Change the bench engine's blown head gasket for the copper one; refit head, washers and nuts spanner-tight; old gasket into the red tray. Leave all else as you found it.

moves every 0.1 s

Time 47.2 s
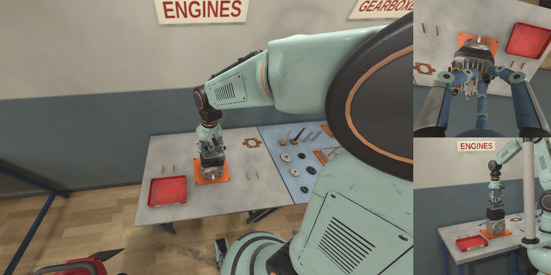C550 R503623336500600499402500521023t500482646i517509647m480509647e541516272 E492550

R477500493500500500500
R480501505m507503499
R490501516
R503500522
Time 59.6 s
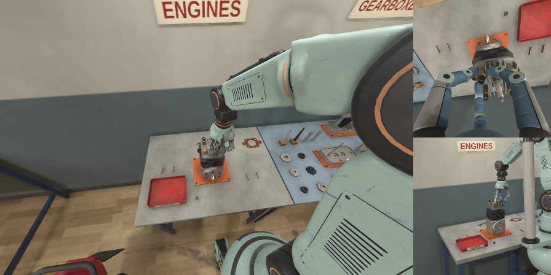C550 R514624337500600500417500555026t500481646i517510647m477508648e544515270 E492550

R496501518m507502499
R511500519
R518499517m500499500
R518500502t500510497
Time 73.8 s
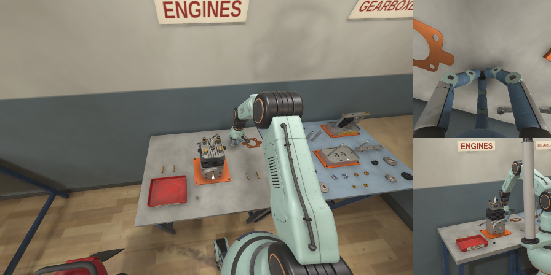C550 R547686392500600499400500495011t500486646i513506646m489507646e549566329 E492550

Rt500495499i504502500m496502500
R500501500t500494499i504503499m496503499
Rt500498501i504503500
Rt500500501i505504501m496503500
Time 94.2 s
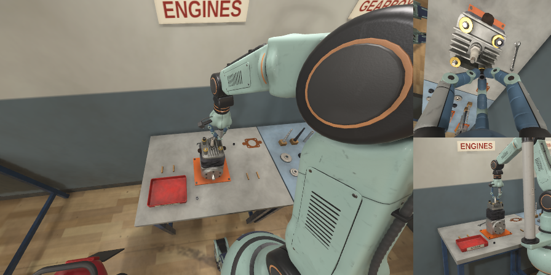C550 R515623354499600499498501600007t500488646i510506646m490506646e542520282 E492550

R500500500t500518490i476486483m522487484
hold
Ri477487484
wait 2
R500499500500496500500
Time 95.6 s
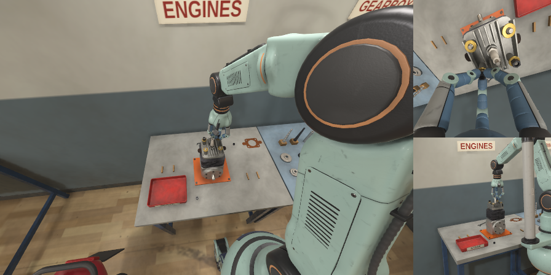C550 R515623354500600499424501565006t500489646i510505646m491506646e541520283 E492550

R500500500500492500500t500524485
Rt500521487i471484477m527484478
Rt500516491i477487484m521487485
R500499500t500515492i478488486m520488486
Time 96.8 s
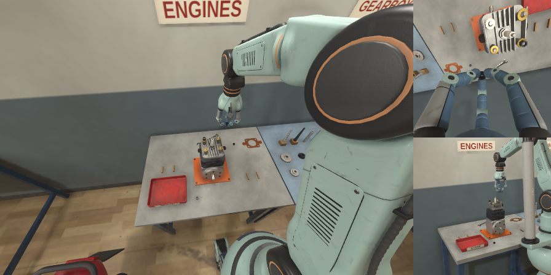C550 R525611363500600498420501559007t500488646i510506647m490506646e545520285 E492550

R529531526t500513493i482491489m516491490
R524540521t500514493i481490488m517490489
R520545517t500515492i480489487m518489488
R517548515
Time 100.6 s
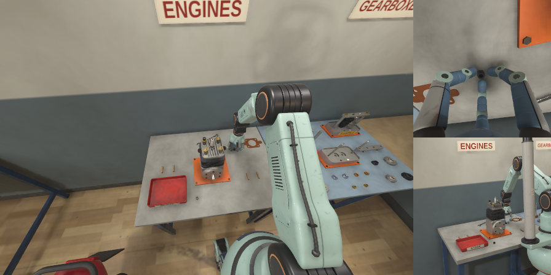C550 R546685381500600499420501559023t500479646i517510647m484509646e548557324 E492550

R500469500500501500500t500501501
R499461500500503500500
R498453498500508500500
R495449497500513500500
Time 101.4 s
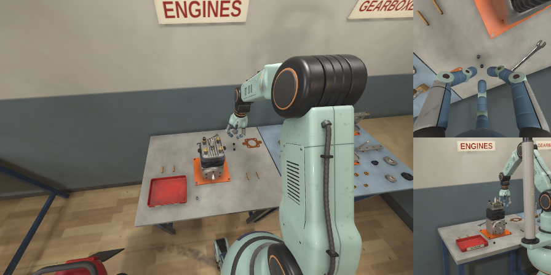C550 R540646378500600499440500580022t500480647i517510646m484509646e547535306 E492550

R479451487500516500500
R478452486499515500500
R476454485499515500500
R473456484500515501500
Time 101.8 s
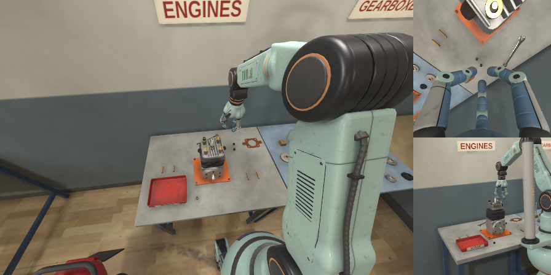C550 R530625372500600499460501592022t500480647i517510646m484509646e545526294 E492550

R469461481500515501500
R465468479499515500500
R460478476499515500500
R457488474499515501500
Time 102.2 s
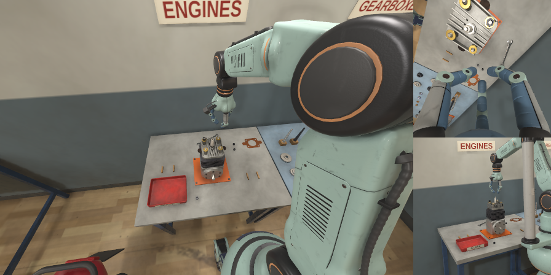C550 R515611362500600500482500598022t500480647i517510646m484509646e542521285 E492550

R458496475500516501500
R464503478500515501500
R474514484499511501500
R486524491499507501500
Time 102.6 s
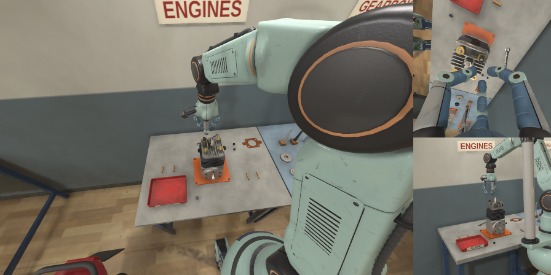C550 R500612353500600499502501600022t500480647i517510646m484509646e538520281 E492550

R494526497
R498523499
R500519500
R501513500
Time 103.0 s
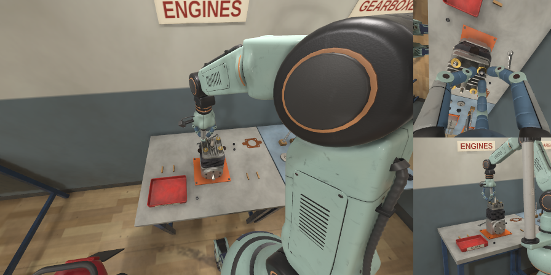C550 R499622352499600499505501600022t500480647i517510646m484509646e536522284 E492550

R500507500
R500502500
hold
hold
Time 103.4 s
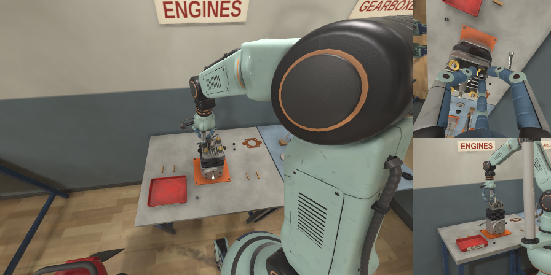C550 R499624352499600499505501600022t500480647i517510646m484509646e536522284 E492550

R501500508500500499500
R503500513
R510500507
R516500496t500506498
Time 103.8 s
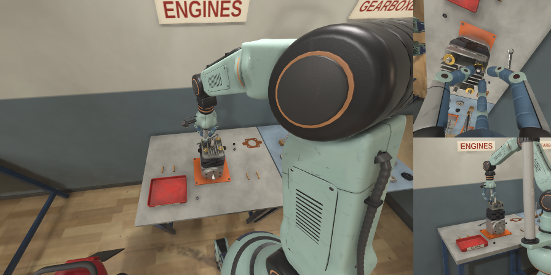C550 R502624355500600499505501600024t500478647i517510646m484509646e536523286 E492550

R507500484t500511496
R493500478t500505499
R483499484t500499500i500497500
R480500494t500496501i503489500
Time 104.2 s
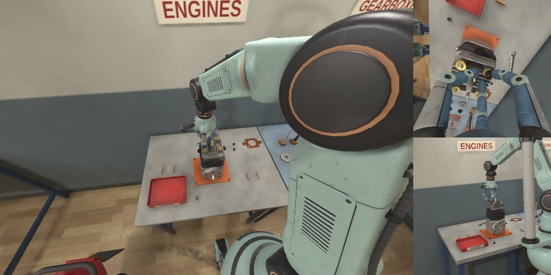C550 R500624349500600500505500600024t500484645i515520647m484509646e537520281 E492550

R483500508t500497501i500492499
R489500521500500500500t500498501i498501500
R502501522m509504499
R514501513m513502497
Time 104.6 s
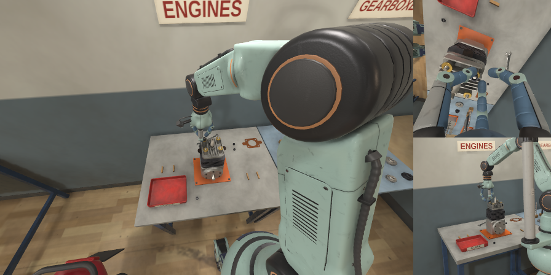C550 R497624355500600499505501600024t500479647i515513647m484511647e534523286 E492550

R522500500m505500499
R523500492t500506498m499499500
R510499485t500511496m496499501
R493500479t500505499
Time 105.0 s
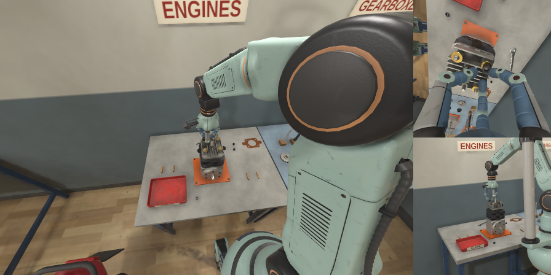C550 R502624351499600500505500600021t500484645i514516647m485510646e537521283 E492550

R482500484t500499500
R481500495t500496501i501492499
R484500510i500492499
R489500522
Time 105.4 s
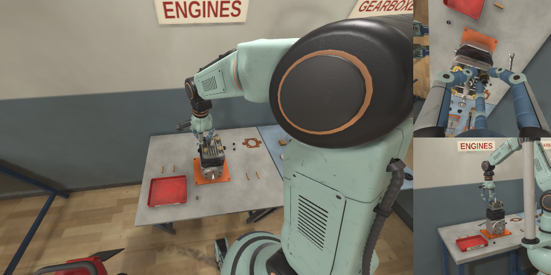C550 R496624351500600499505501600026t500481646i516512647m477507648e535522284 E492550

R501500522m507504498
R514501513
R522500500
R524500492t500504499
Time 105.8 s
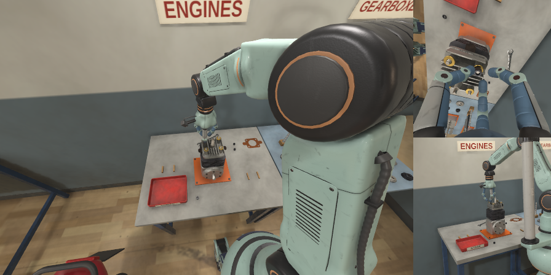C550 R501624354500600499505501600024t500478647i516512647m485511646e536523286 E492550

R510500485t500510498
R493500479t500504499
R483500485t500499500i501498500
R481500495
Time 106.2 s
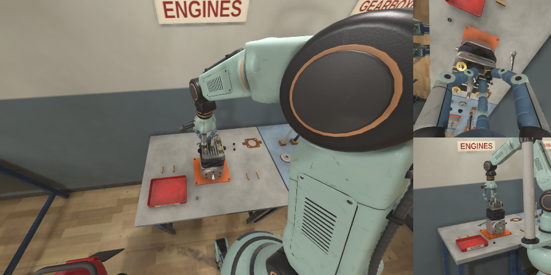C550 R499624348500600500506500600023t500483646i517515648m485511646e537520282 E492550

R484500510
R489500522
R500501522m507503499
R514501512
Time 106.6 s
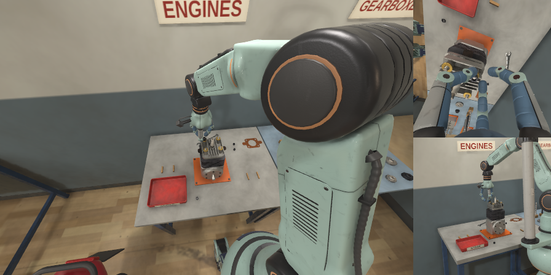C550 R497624355500600499505501600023t500480647i517511647m484511646e534523286 E492550

R522499500
R524500492
R510500485
R493500479t500501500
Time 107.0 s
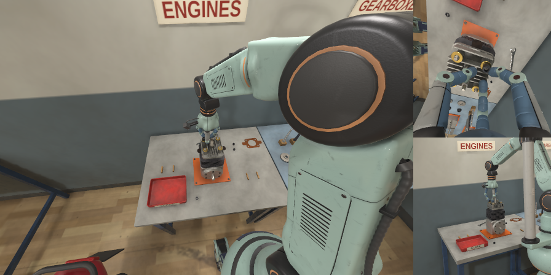C550 R502624352499600499505501600023t500481646i517512647m486511646e537521283 E492550

R483500484i500498500
R481500494
R484500511i500493499
R489500523i500498500
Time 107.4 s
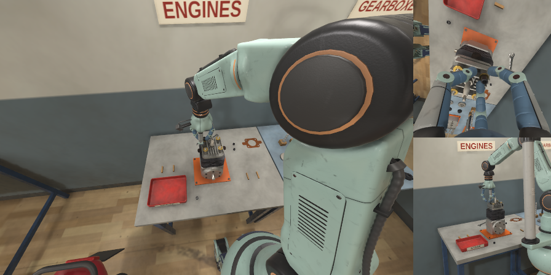C550 R496623351500600499505501600026t500481647i518510647m478506647e535522284 E492550

R501500522m506504499
R513501513
R522500500
R523500492m501500499
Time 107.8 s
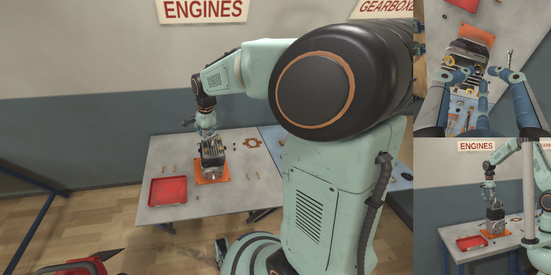C550 R502623354500600499505501600025t500478648i518510648m485511646e536523286 E492550

R510499485
R493500479t500501500
R483500485i500497499
R481500494i501491499
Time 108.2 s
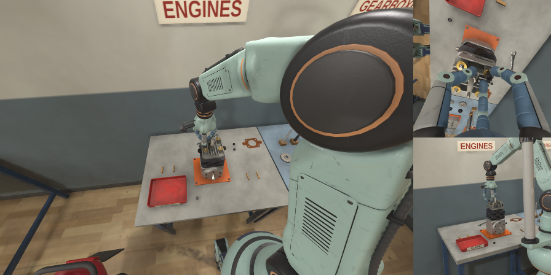C550 R499623348500600500506500600024t500480647i519512648m486511645e537520281 E492550

R483500510
R489500521
R500501514m507504499
R511501500
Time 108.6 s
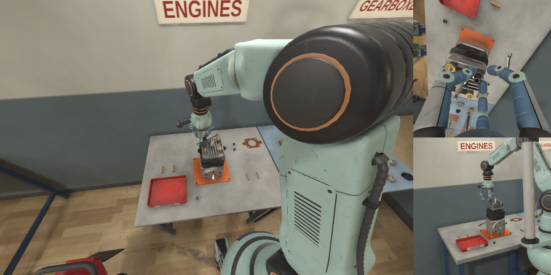C550 R497624353500600499505501600024t500480647i519509648m484512646e535523285 E492550

R512499495
R506499497
hold
hold
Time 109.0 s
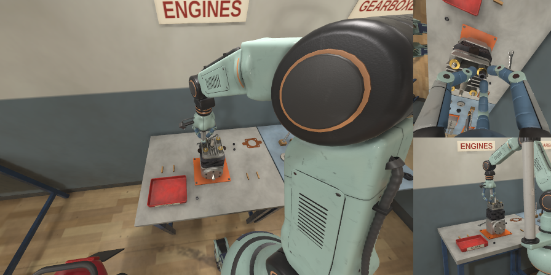C550 R499623352500600499505501600023t500480647i519509647m486512646e536522284 E492550

hold
hold
R501500507
R503501513
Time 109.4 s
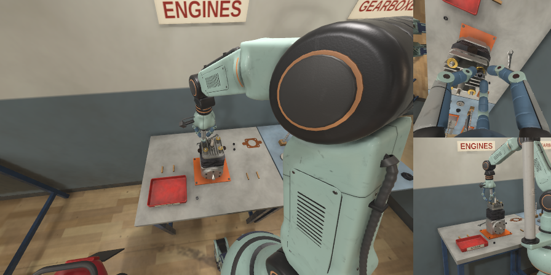C550 R499623354500600499505501600024t500479648i519509647m486512646e536522285 E492550

R511501506
R516500495
R506499484
R492500478
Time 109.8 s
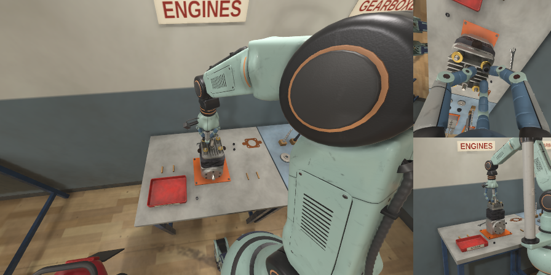C550 R502623351500600500505500600026t500480647i519514648m486512646e537521283 E492550

R484500484i500496500
R482500494
R484500511i499495499
R489500522
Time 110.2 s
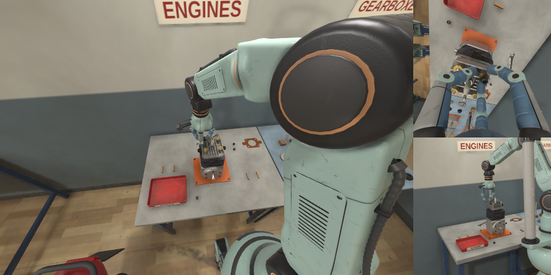C550 R496623351500600499505501600027t500480647i519508648m478509647e535522284 E492550

R501501521
R514501512m507502498
R522500501
R523499492
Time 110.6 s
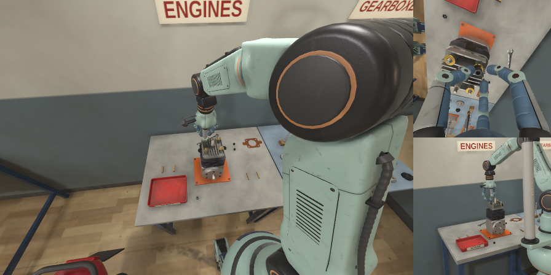C550 R502623354500600499505501600025t500478648i519507648m486513645e536523286 E492550

R509499484
R492500479
R483501484i500495499
R481500493
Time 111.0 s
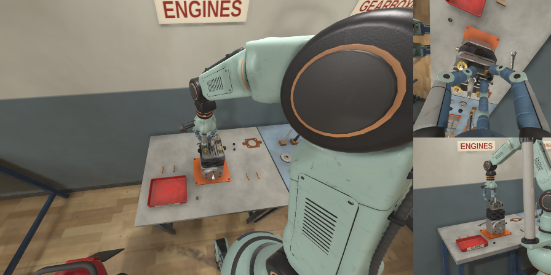C550 R499623348500600500506500600025t500480647i521509648m486513645e537520281 E492550

R484499510i500495499
R489500523i500499500
R501501522
R514501512m507502498
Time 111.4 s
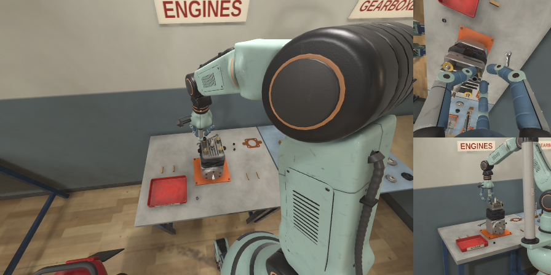C550 R496623354500600499505501600025t500480647i521506648m484513646e534523286 E492550

R522500500
R523500492
R509499485t500503499
R492500479
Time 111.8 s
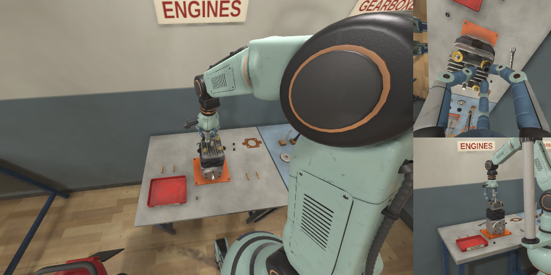C550 R502623351499600500505500600027t500480647i521513649m486513645e537521283 E492550

R483500484i500494499
R481500493
R484500511i500496499
R489501523
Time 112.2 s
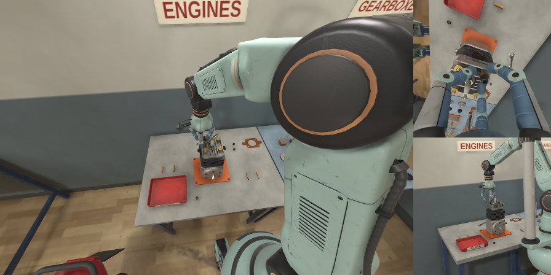C550 R496623351500600499505501600028t500480647i522505648m479510647e535521283 E492550

R501501522
R514501512
R522499500
R523499492
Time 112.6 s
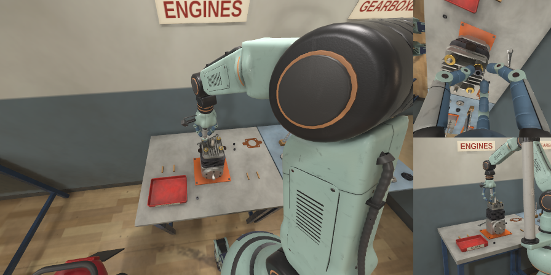C550 R502623354500600499505501600027t500478648i522505648m486513645e536522286 E492550

R509499484
R492500479
R483501484i499494499
R481501494i499492499
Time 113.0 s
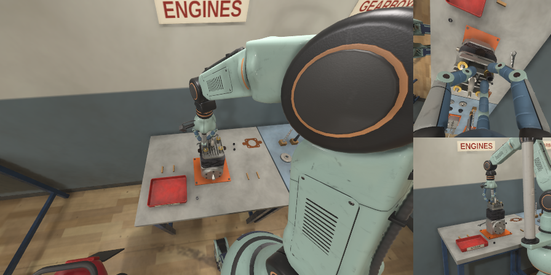C550 R499623348500600500505500600026t500479647i523506648m486513645e537520281 E492550

R484500511
R489500523m503501499
R501501521
R514501512
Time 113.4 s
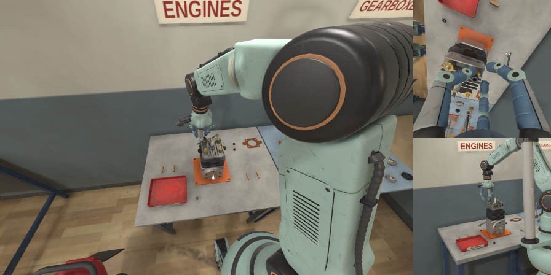C550 R497623355500600499505501600027t500479648i523504648m486514645e535523286 E492550

R522499500
R523499492
R509500485
R492500479t500501500
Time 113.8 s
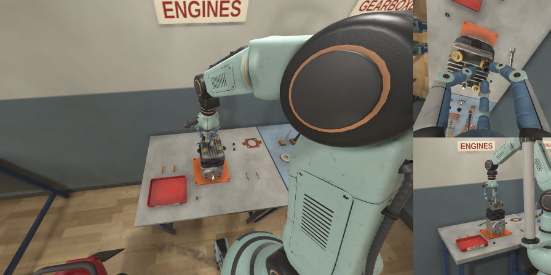C550 R502623351499600500506500600029t500479648i526510650m487514645e537521283 E492550

R483500483i499494499
R482500495i499495499
R484500512
R489501523
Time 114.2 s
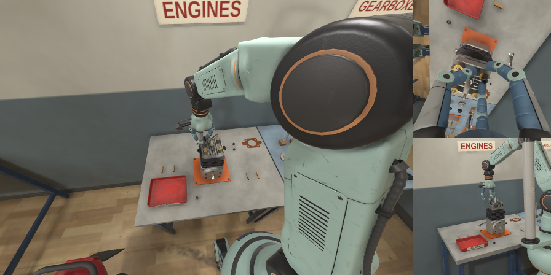C550 R495623351500600499505501600030t500479648i524503648m479513647e535521283 E492550

R501501521
R514501511
R522499500
R522499494
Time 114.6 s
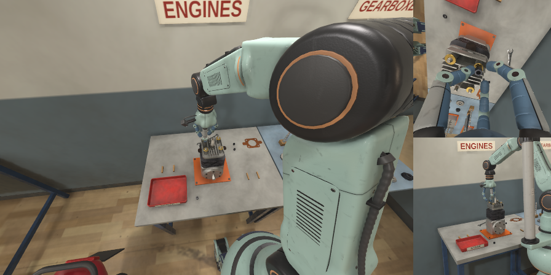C550 R502623355500600499505501600028t500478648i525503648m487514645e536522286 E492550

R505500492
R487501492
R486500495i500497499
hold
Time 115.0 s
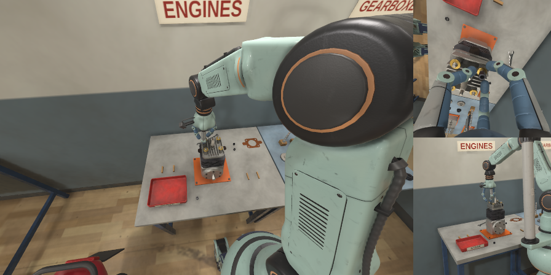C550 R499623352500600499505501600027t500479648i525501648m487514645e536521284 E492550

hold
hold
R500501500500496500500t500508499i485506499m499494502
R499501500500492500500
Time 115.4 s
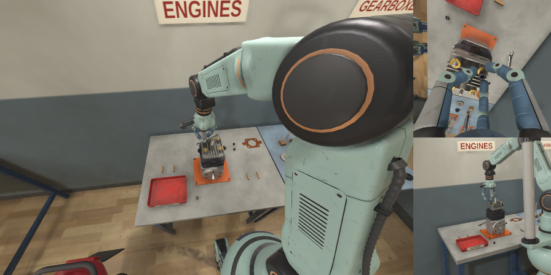C550 R499623352500600499501501600019t500483647i518504648m486511646e536522284 E492550

R500501501500494500500t500507499i488503499m500495501
Rt500506499i493499499m504496500
R500500500t500501500i498500500
Ri499500499m504497500
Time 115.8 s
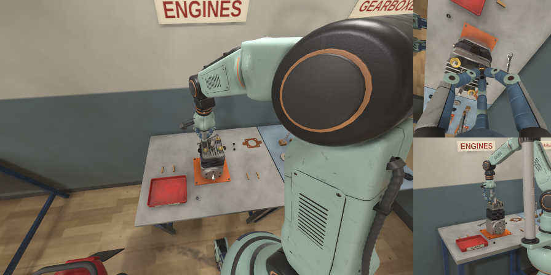C550 R499623352500600499498501600011t500487647i511506648m488507647e536522284 E492550

Rt500502499i497498498m501499499
Rt500512494i485491491m512493492
Rt500520489i476486484m521488485
Rt500520489i475486483m522488485
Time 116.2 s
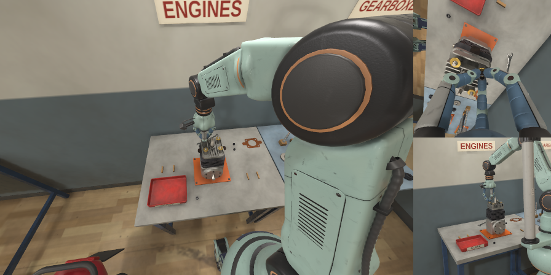C550 R499623352500600499498501600007t500489647i510505647m490506646e536522284 E492550

Rt500519489
hold
R501500500500499500500
R501499500500496500500
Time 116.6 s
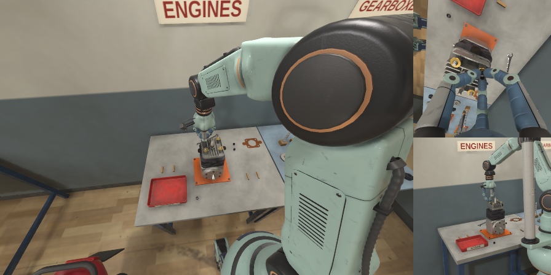C550 R499623352500600499496501600007t500489646i510505647m490506645e536522284 E492550

R500499501500491500500
R500499501500482500500t500521487i473484480m523486483
R500499500500473500500t500524485i470483476m526484480
R501500500500469499500t500526483i468482473m528483477
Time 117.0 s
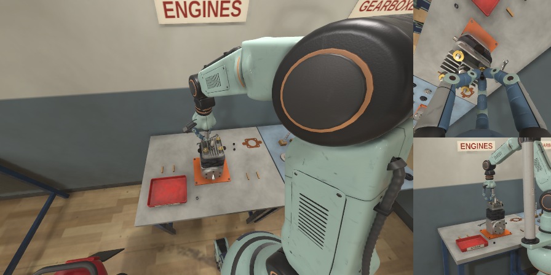C550 R499623352500600499466501594006t500489646i510505647m490506645e536522284 E492550

R500500500500471499500
R500500500500482500500
R500500500500493500500i469481473
Rt500520487i474484480m523486483
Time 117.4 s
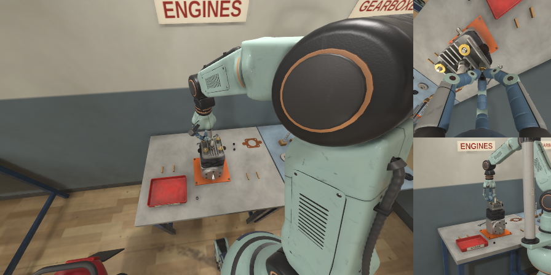C550 R499623352500600499445501584006t500490646i510506647m490506645e536522284 E492550

Rt500518489i477486483m521488486
R500499500t500517490i478486484m520489487
R500493500t500515492i480488487m517490489
R500484500t500514492i482489488m516490490
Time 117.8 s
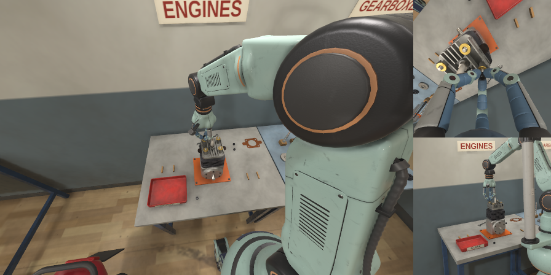C550 R499620352500600499446501584007t500489646i510506647m490506646e536521283 E492550

R500475498t500513493i483489489m515491491
R501471492m514492492
R501477475t500512494i484490490m513492492
R501488459
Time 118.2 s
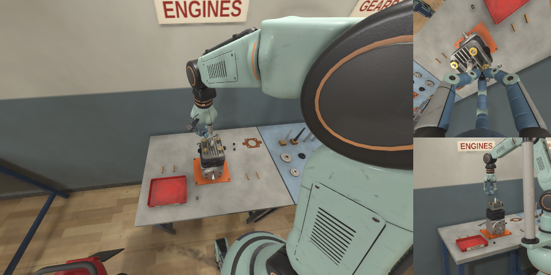C550 R499610344500600500446500584007t500489647i510505647m489506646e539518276 E492550

R501500450
R501512449t500514492i482489488m515491490
R501525454t500516491i481488487m517490489
R501535462i480488486
